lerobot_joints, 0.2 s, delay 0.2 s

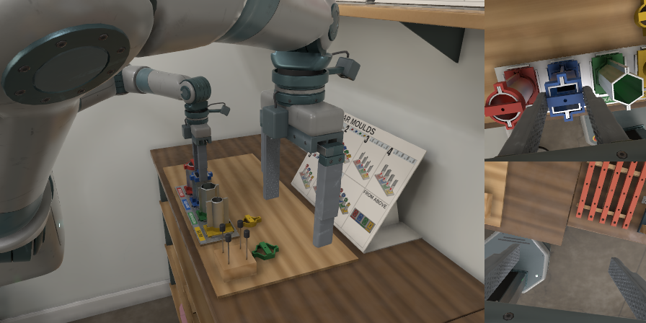R joints -15 132 28 117 -51 79 -142, 454 -361 341, 0 0 -100, 0 -100 0, 128. L joints 92 54 -91 120 91 -90 60, 520 274 117, 0 0 -100, -9 -100 0, 51. Torso joints 671. Base. Camera 187 -776 638, 38 83 -41, 91 -42 -2
{"right_j1.pos": -14.7, "right_j2.pos": 131.6, "right_j3.pos": 27.6, "right_j4.pos": 116.6, "right_j5.pos": -50.5, "right_j6.pos": 79.0, "right_j7.pos": -141.6, "right_grip.pos": 100, "left_j1.pos": 92.1, "left_j2.pos": 54.1, "left_j3.pos": -90.9, "left_j4.pos": 119.5, "left_j5.pos": 91.4, "left_j6.pos": -90.0, "left_j7.pos": 60.2, "left_grip.pos": 40, "t1.pos": 670.9, "forward.pos": 0.0, "left.pos": 0.0, "turn_left.pos": 0.0}

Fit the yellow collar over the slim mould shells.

{"right_j1.pos": -14.6, "right_j2.pos": 131.6, "right_j3.pos": 27.6, "right_j4.pos": 116.7, "right_j5.pos": -50.5, "right_j6.pos": 79.0, "right_j7.pos": -141.6, "right_grip.pos": 100, "left_j1.pos": 92.7, "left_j2.pos": 54.1, "left_j3.pos": -90.4, "left_j4.pos": 119.6, "left_j5.pos": 92.3, "left_j6.pos": -90.7, "left_j7.pos": 60.2, "left_grip.pos": 49, "t1.pos": 670.9, "forward.pos": 0.1, "left.pos": -0.2, "turn_left.pos": 0.0}
